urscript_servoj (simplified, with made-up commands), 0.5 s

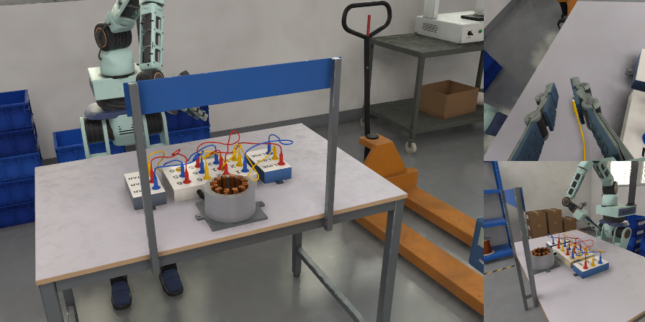R joints -25 47 -23 111 62 77 15, 357 228 976, -43 64 -63, 83 56 0, 23. Torso joints 451. Base. Camera 1983 -203 1546, -86 31 -41, 35 94 -3
servoj([-0.4360, 0.8277, -0.4040, 1.9443, 1.0764, 1.3354, 0.2608])
rq_move(212)
set_torso([0.451])
set_base([0.000, 0.000, 0.0000])

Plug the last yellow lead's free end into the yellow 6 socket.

servoj([-0.3746, 1.1042, -0.3379, 1.8015, 1.1662, 1.2799, 0.1383])
rq_move(200)
